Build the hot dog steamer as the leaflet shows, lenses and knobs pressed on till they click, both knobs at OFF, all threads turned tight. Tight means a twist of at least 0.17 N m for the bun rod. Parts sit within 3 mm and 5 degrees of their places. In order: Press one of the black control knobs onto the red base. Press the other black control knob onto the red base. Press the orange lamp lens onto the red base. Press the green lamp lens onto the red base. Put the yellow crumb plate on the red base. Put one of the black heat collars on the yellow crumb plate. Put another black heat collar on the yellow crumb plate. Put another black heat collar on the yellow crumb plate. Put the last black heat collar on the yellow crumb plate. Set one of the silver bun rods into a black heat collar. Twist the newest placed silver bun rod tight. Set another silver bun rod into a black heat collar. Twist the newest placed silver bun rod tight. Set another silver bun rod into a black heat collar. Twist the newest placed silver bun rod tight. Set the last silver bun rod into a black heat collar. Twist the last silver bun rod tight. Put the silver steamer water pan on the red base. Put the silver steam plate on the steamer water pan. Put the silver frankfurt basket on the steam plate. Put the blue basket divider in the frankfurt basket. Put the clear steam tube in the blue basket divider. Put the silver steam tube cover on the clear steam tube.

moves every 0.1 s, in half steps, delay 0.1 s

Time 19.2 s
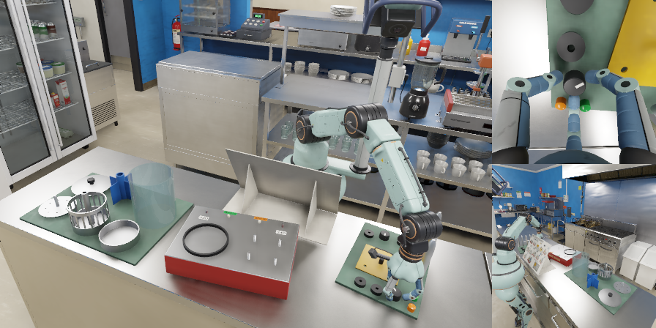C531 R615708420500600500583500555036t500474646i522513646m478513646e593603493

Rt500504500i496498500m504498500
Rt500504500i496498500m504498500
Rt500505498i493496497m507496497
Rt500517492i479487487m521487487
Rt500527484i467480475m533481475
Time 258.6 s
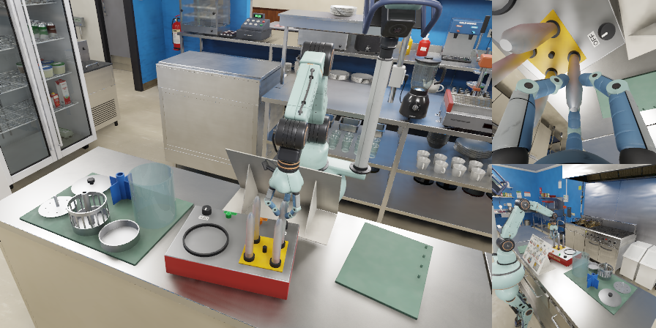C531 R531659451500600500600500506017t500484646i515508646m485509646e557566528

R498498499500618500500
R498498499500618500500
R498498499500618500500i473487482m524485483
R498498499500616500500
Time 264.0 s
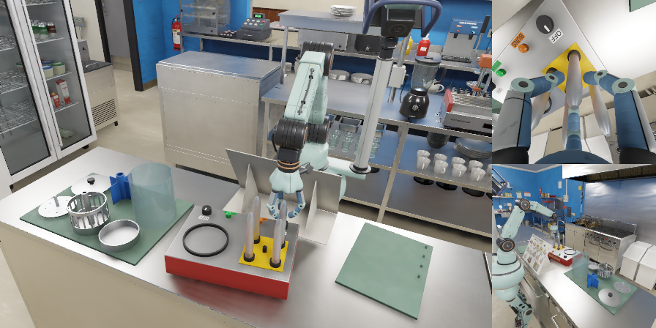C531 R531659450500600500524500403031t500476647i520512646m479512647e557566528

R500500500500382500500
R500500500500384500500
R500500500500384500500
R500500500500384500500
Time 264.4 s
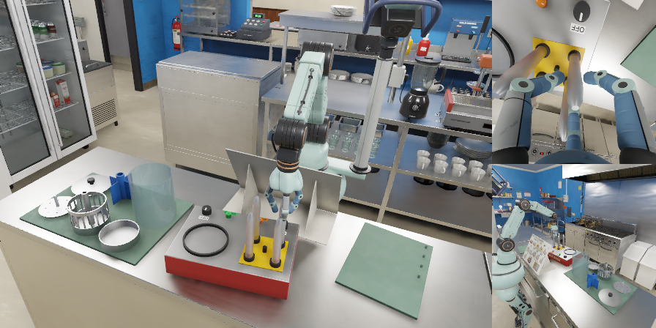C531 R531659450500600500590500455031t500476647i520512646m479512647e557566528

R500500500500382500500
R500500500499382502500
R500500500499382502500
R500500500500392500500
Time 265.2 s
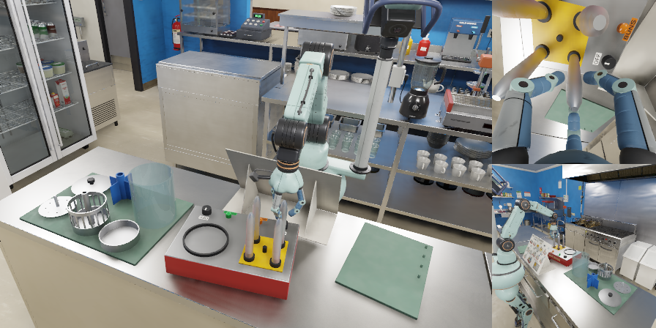C531 R531659450500600500553500585031t500476647i520512646m479512647e557566528

hold
hold
Rt500506500i496497500m504498500
hold
Rt500506500m504498500
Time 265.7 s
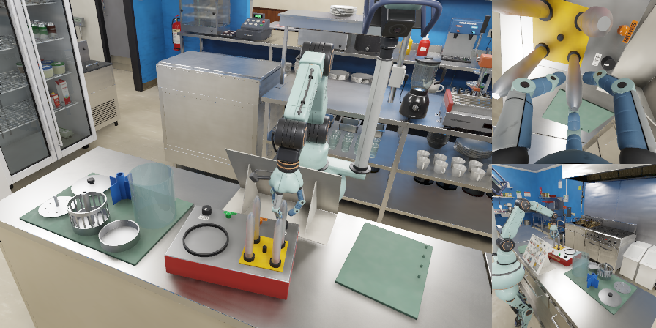C531 R531659450500600500552500586027t500479647i519511647m481511647e557566528

Rt500506500i496498500m504498500
Rt500501500i496498500m501500500
Rt500502499i499499499m502499499
Rt500510495i489494494m512493494
Rt500517492i482490489m520488489
R500500500500518500500t500516491i482490489m520488488
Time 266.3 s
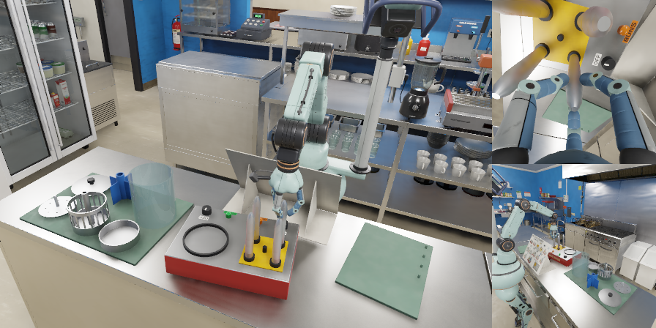C531 R531659450500600500552500585019t500484647i515509646m484510647e557566528

R500500500500550500500m519489489
R502500501500582500500t500515492
R502498501500602500500
R500498500500612500500t500517491i480489487m520487487
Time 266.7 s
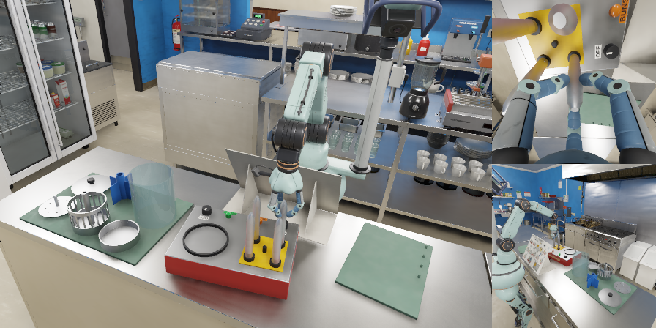C531 R531660450500600500583500556018t500484646i515508646m484510646e557566528

R501498498500618500500t500519490i477488485m523486485
R501498498500618500500t500521489i475486483m525484483
R501498498500616500500
R501498498500618500500i474487483
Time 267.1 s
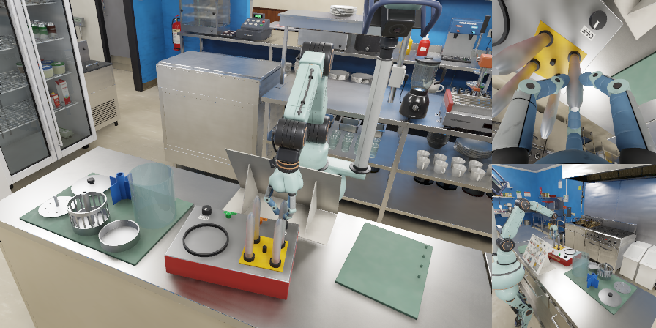C531 R531660451500600500596500473017t500485646i515508646m485509646e557566528

R501498498500618500500t500521488
R501498498500616500500
R499498497500614500500
R499498497500616500500
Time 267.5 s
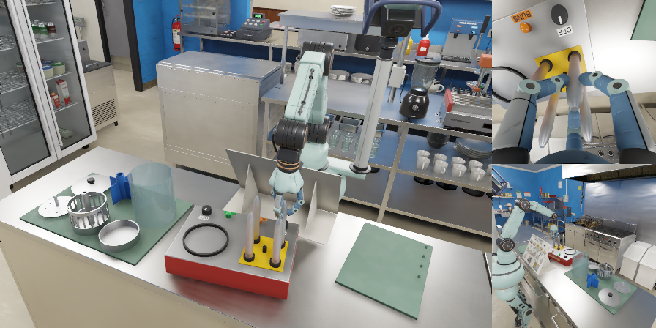C531 R531660451500600500541500409017t500484646i515508646m485509646e557566528

R499498497500618500500
R499498497500618500500
R499498497500616500500
R498498496500616500500
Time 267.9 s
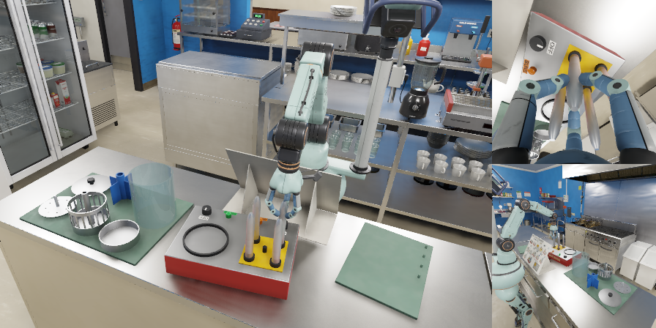C531 R531660451500600500457500410017t500484646i515508646m485509646e557566528

R497498498500618500500
R497498498499618502500
R497498498499616502500
R497498498500616500500
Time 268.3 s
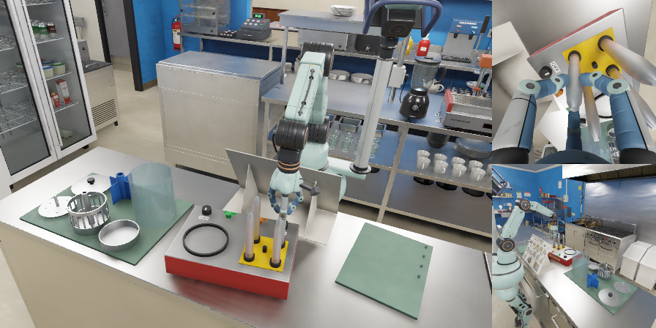C531 R531660450500600500403500475017t500484646i515508646m485509646e557566528

R497500498500618500500
R497498501499614502500i474489483m524484483
R497498501499616502500
R497500501500620500500
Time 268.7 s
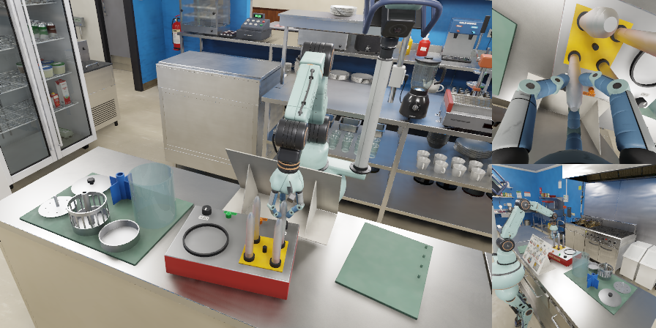C531 R531660450500600500418500558017t500484646i515508646m485509646e557566528

R497498501500616500500
R497498501500608500500
R499498502500596500500
R499498502500568500500
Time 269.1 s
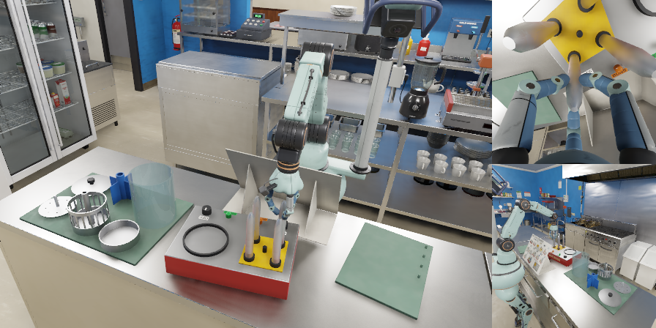C531 R531660450500600500487500599017t500484646i514508646m484508646e557566528

R500498500500532500500
hold
hold
hold
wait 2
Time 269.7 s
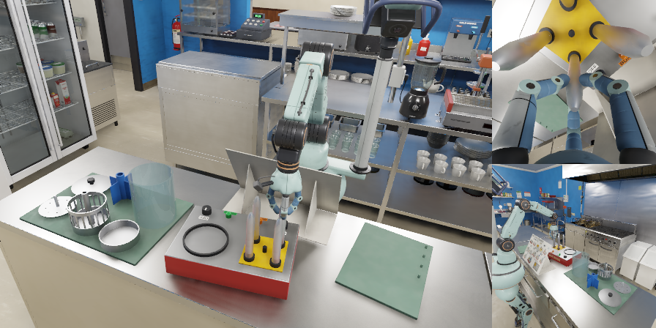C531 R531660450500600500509500600017t500485646i514508646m484508646e557566528

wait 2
R502496501t500511495i487493493m513492493
Rt500499500i499500500m501500500
Rt500498500i502501500m498501500
Rt500496500i503502500m497502500
R500498500t500494499i504503499m496503499
Ri504503500
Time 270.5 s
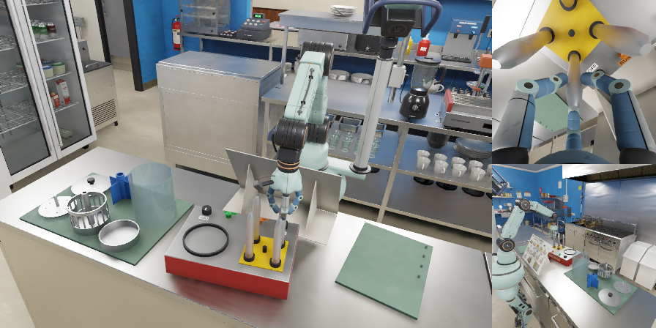C531 R531659450500600500509500600023t500481647i517510646m482510647e557566528

Rt500497500i502501500m498501500
hold
hold
hold
R500500500500484500500
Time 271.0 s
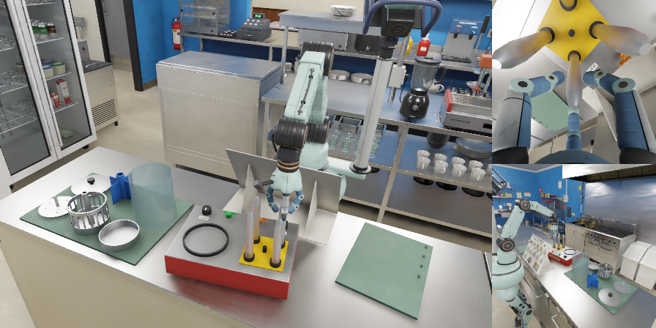C531 R531659450500600500509500600032t500476646i520512646m479512646e557566528

R500502500500456500500
R500502500500428500500
R500500500500406500500
R500500500500398500500
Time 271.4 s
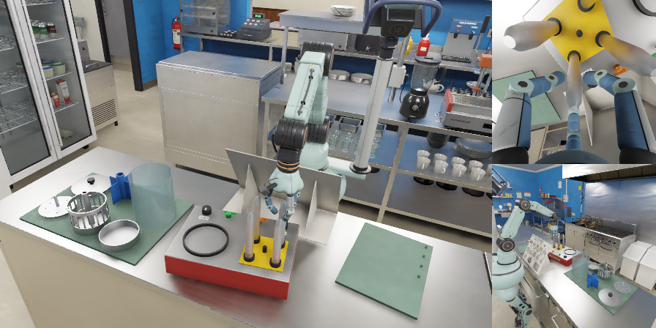C531 R531660450500600500469500595032t500476646i520512646m479512646e557566528

R500500500500396500500
R500500500500396500500
R500500500500394500500
R502500501500392500500
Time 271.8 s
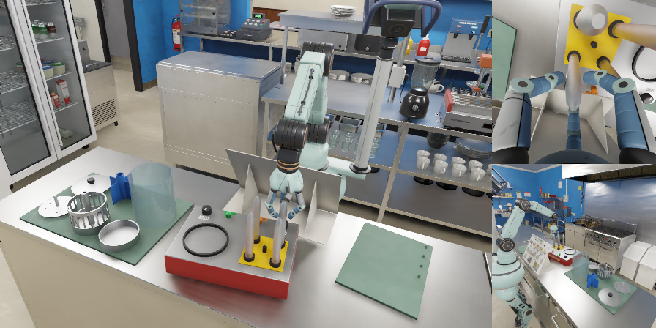C531 R531659450500600500411500546032t500476646i520512646m479512646e557566528

R500500500500392500500
R500498500500394500500
R500500500500392500500
R500500500500392500500
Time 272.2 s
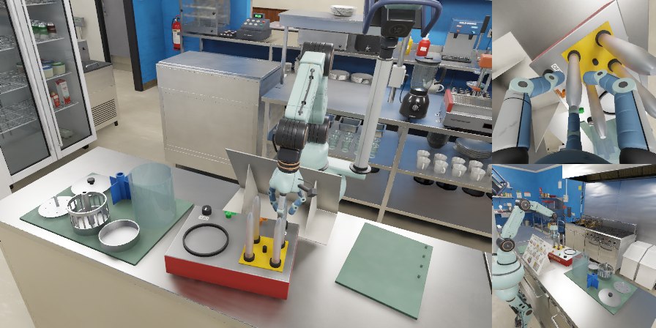C531 R531659450500600500405500469032t500476646i520512646m479512646e557566528

R500500500500394500500
R500500500500394500500
R500500500500394500500
R500500500500394500500
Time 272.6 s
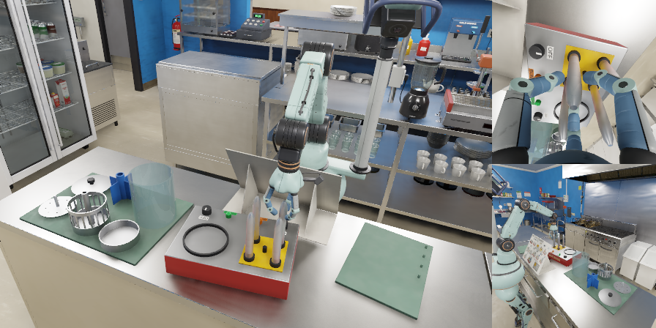C531 R531659450500600500455500410032t500476646i520512646m479512646e557566528

R500500500500394500500
R500500500500402500500
R500500500500414500500
R500500500500440500500
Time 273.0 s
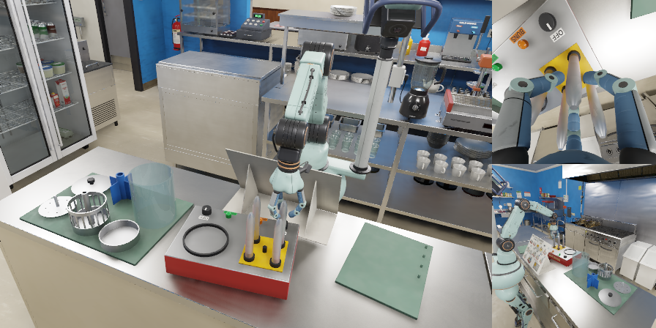C531 R531659450500600500529500404032t500476646i520512646m479512646e557566528

R500500500500472500500
hold
hold
hold
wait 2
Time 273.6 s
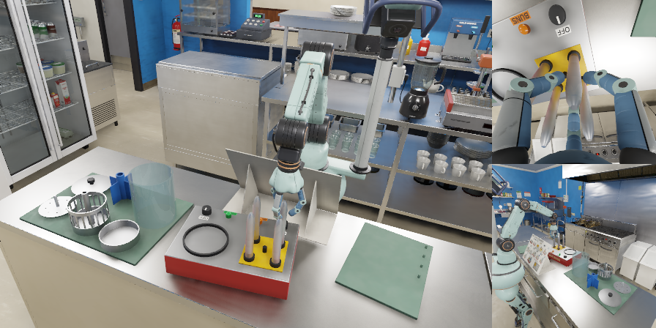C531 R531659450500600500547500412032t500476646i520512646m479512646e557566528

R500502500
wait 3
Rt500505500i497498500m504498500
hold
Rt500505500m504498500
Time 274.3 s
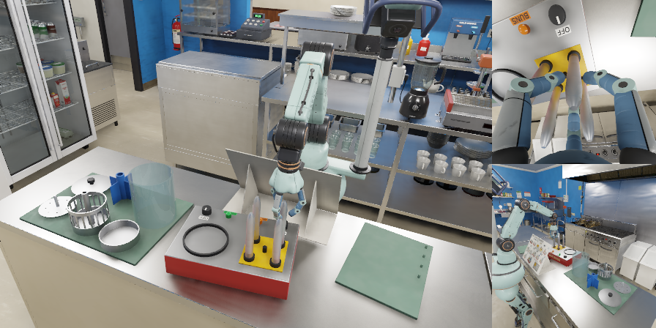C531 R531660450500600500547500412030t500477647i520511646m480511646e557566528

Rt500505500i497498500m504498500
Rt500499500i497498501m504498500
Ri497498500m504498500
Rt500507497i494497497m507496497
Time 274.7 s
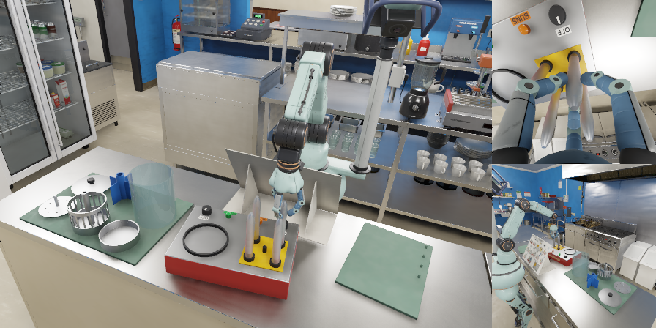C531 R531660450500600500547500412022t500481647i516509647m484509647e557566528

Rt500520491i480489487m521488487
Rt500529483i468482475m532482474
Rt500531480i466480471m535480469
R500498500500514500500t500529481
R500498500500542500500m534480470
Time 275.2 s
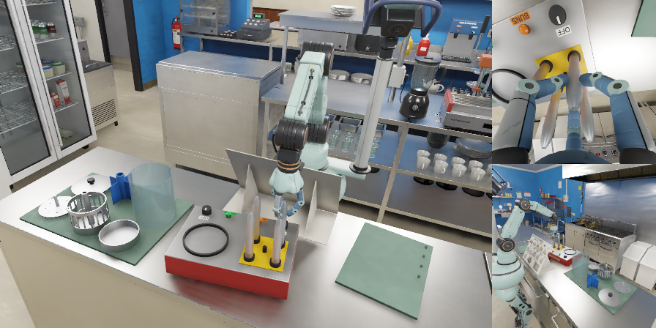C531 R531660450500600500547500412017t500484646i515509645m486508646e557566528

R501498498500568500500m534480471
R501498498500586500500
R501498498500594500500
R501498498500596500500
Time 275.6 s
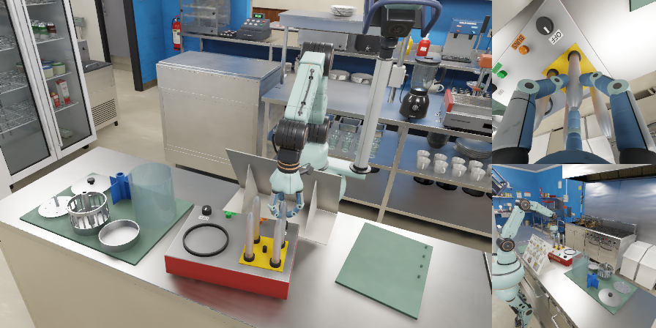C531 R531660451500600500503500400017t500484646i515508645m486508646e557566528

R501498498500596500500
R499498497500598500500
R499498497500598500500
R499498497500598500500
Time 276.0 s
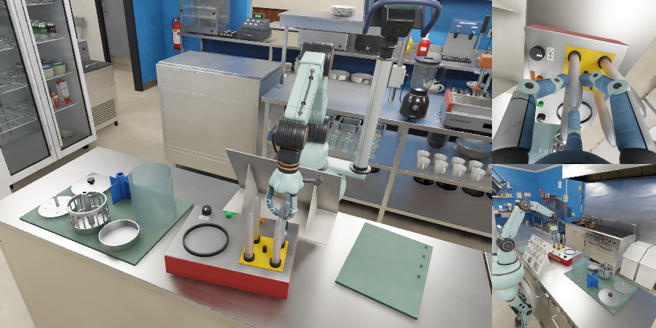C531 R531660451500600500436500423017t500484646i515508645m486508646e557566528

R498498499499600502500
R498498499499598502500
R499498497500590500500
R498498499500582500500
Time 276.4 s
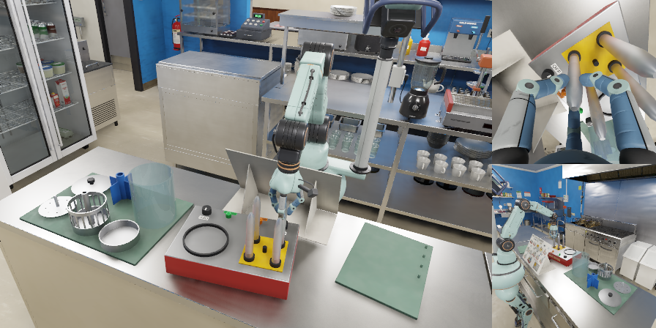C531 R531660451500600500401500485017t500484646i515508645m486508646e557566528

R498498499500570500500i466481472m534481471
R498498499500560500500
R498498499499552502500
R498498499499544502500
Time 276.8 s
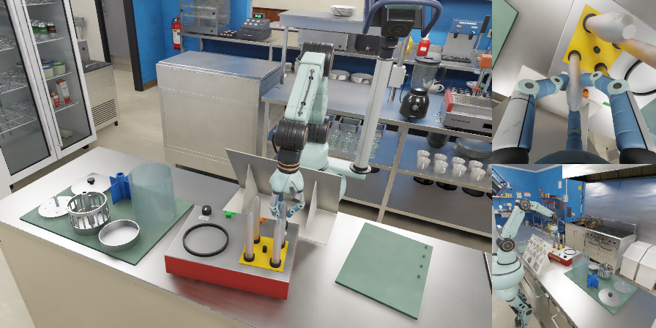C531 R531660450500600500407500538017t500484646i515508645m486509646e557566528

R498498499500538500500
R497498498500534500500i464483471m533479471
R497498498500528500500i464485472
R497498498500522500500m531477472
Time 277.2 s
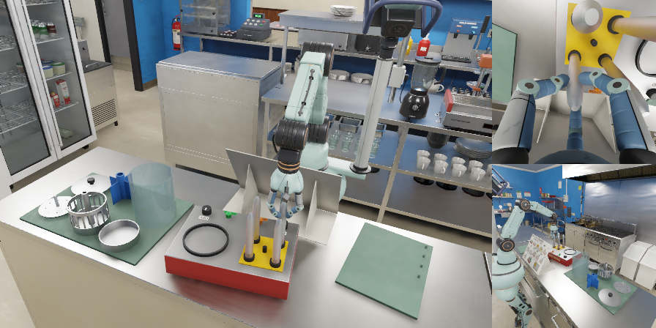C531 R531660450500600500423500563017t500484645i516506645m488511645e557566528

R497498498500514500500
hold
R497498498500502500500i463487472m530476472
hold
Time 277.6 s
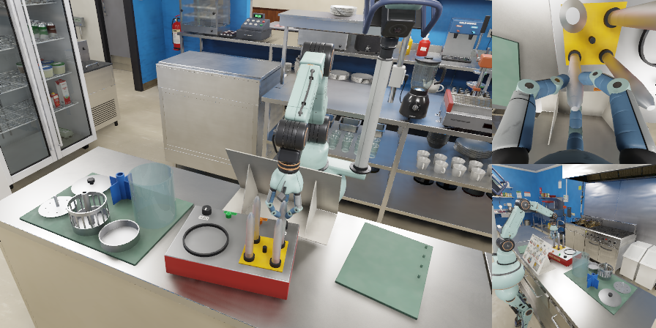C531 R531660450500600500430500572017t500484645i516506645m488511645e557566528

hold
R497498498499510502500
R497498498499520502500
R496498499500522500500i462488472m530475472
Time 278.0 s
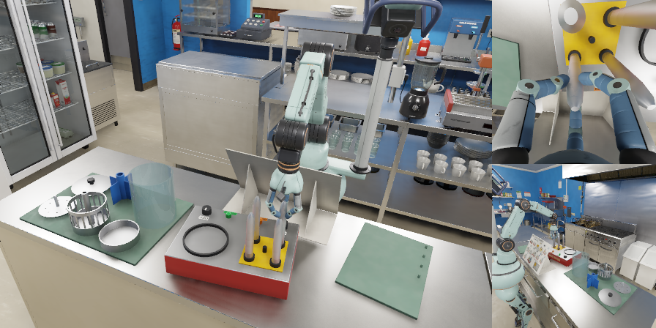C531 R531660450500600500432500574017t500484645i516507645m488511645e557566528

R496498499500520500500
R497498498500520500500
R496498499500520500500
R496498499500516500500t501528482i461489472m529474472
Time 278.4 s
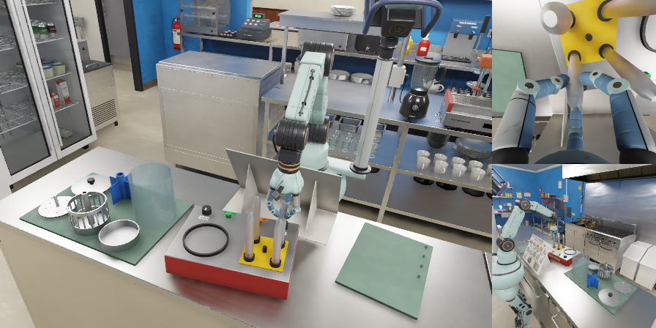C531 R531660450500600500444500583017t500485645i516506645m488511645e557566528

R496498499500514500500
R496498499500512500500t501528482i461490472m529473472
R497498501500508500500
R497498501500506500500t501528482i460491472m528472472
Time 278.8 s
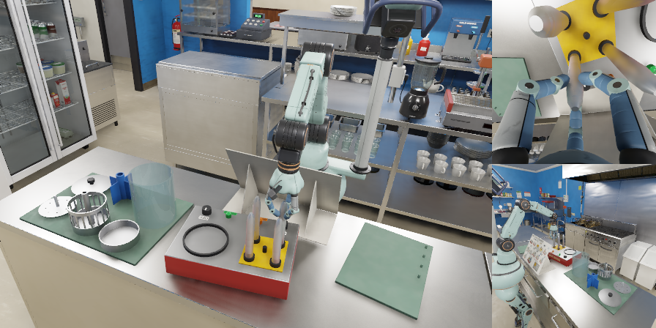C531 R531660450500600500453500588017t500485645i516506645m488511645e557566528

hold
hold
R496498499500506500500t501528481i460492471
R496498499500510500500t501528482
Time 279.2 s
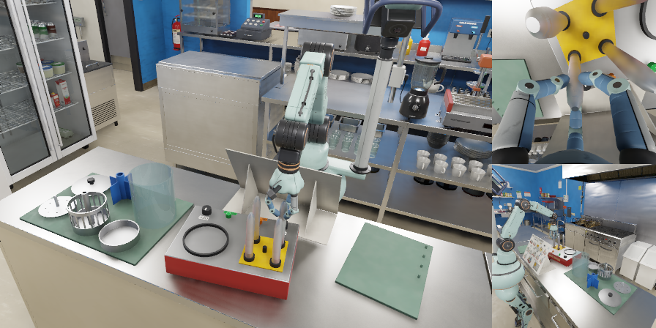C531 R531660450500600500454500589017t500485645i516506645m488511645e557566528

R497498501500512500500t501528482i459493471m528471471
R497498501500512500500t501528482
R497498501500510500500t501528482
R497498501500510500500t501528482m527470471
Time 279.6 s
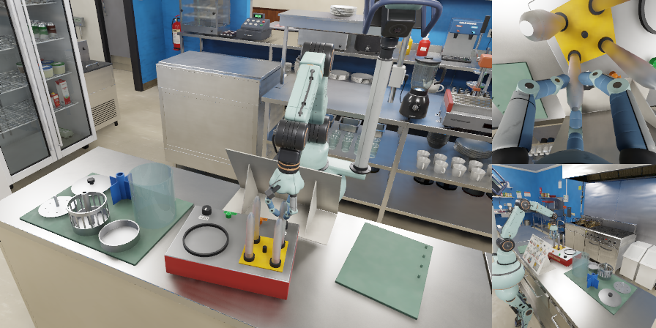C531 R531660450500600500461500592017t500485645i516506645m488511645e557566528

R497498501500510500500t502528482i459494471
R497498501500508500500t502528482
R497498501500506500500t502528482m527469471
R497498501500506500500t502528482i458495470m527469470
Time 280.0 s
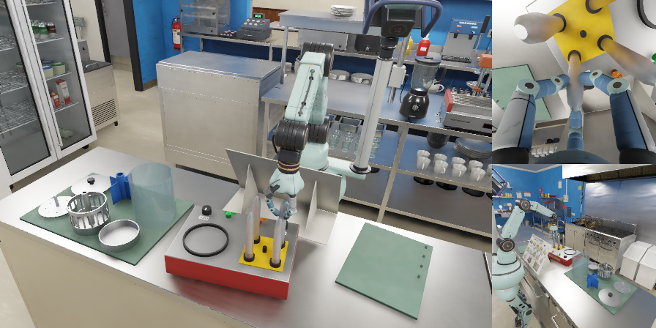C531 R531660450500600500465500594017t500485645i516506645m488511645e557566527

Rt502528482
Rt502528482
Rt502528482m527468470
Rt502528482i458496470
Rt501522487i464494477m524475477
Rt500508497i488497495m509491495
R497496501t500499500i501500500m499500500
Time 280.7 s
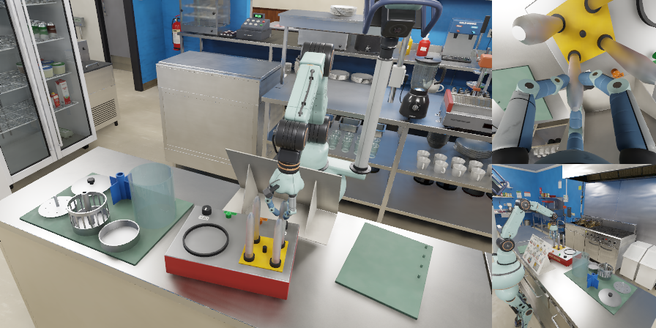C531 R531660450500600500467500594017t500484645i516506645m488511645e557566527

Rt500497500i502502500m497501500
Rt500496500i503503500m496502500
Rt500492500i506506500m491502500
Rt500492500i505505501m492501500
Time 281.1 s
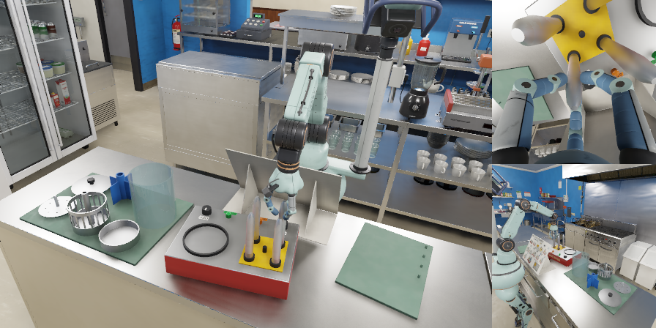C531 R531660450500600500468500595025t500480646i519508646m484514646e557566528

Rt500495500m494500500
hold
Ri500501500
R500498500i500501500
R500484500
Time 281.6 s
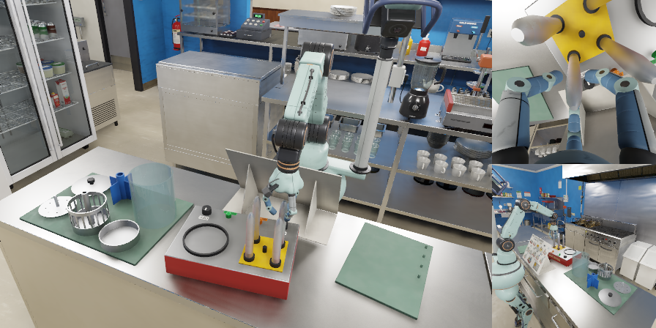C531 R531660450500600500468500595037t500473646i523513647m477514646e557566528

R500466500
R502448501
R500436500
R500442500
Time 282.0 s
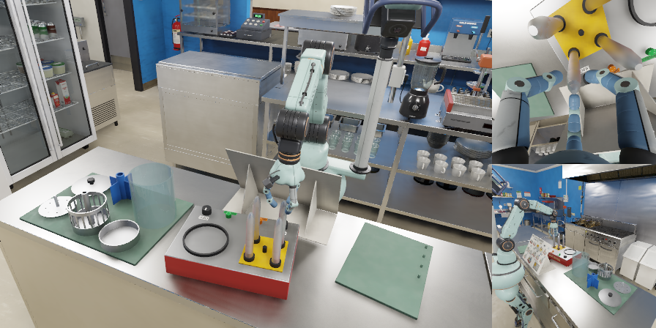C531 R531651450500600500468500595038t500473646i523513647m477514646e557565529

R500462500
R500480500500500500500
hold
hold
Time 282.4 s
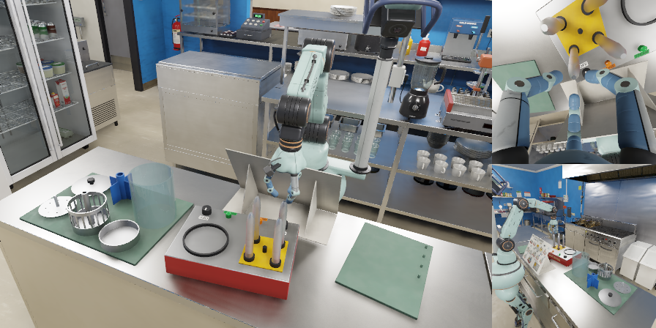C531 R531644450500600500468500595038t500473646i523513647m477514646e558564531

hold
R497492501500494500500t500487500i511507500m489506500
R493482503500482500500t500475500i521513500m479512500
R485480504500460500500t500467500i529517500m471516500
R475484505500438500500t500464500i533519500m467518500
